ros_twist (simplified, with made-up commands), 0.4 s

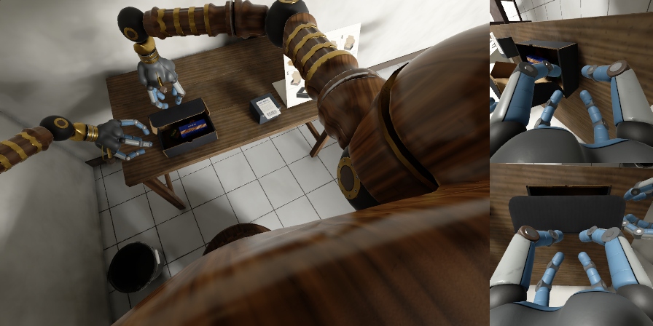R 745 -36 1039, -2 0 -100, 75 66 -2, 51, tips 0 -35 179, 35 0 179, 0 35 179, -35 0 179. L 699 145 910, -1 -63 -78, -62 62 -49, 62, tips 0 41 179, 41 0 179, 0 -41 179, -41 0 179. Base. Camera 93 -26 1682, 36 -20 -91, -47 -88 0

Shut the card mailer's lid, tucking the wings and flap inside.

right_twist: {linear: {x: -0.066, y: 0.038, z: -0.055}, angular: {x: 0.01, y: 0.29, z: -0.01}}
right_gripper: {position: 0.050}
right_thumb: {thumb_x: 0.000, thumb_y: 0.000, thumb_z: 0.000}
right_index: {index_x: 0.000, index_y: 0.000, index_z: 0.000}
right_middle: {middle_x: 0.000, middle_y: 0.000, middle_z: 0.000}
right_ring: {ring_x: 0.000, ring_y: 0.000, ring_z: 0.000}
left_twist: {linear: {x: -0.015, y: -0.075, z: -0.074}, angular: {x: -0.04, y: 0.14, z: 0.08}}
left_gripper: {position: 0.062}
left_thumb: {thumb_x: 0.000, thumb_y: 0.000, thumb_z: 0.000}
left_index: {index_x: 0.000, index_y: 0.000, index_z: 0.000}
left_middle: {middle_x: 0.000, middle_y: 0.000, middle_z: 0.000}
left_ring: {ring_x: 0.000, ring_y: 0.000, ring_z: 0.000}
cmd_vel: {linear: {x: 0.000, y: 0.000}, angular: {z: 0.000}}
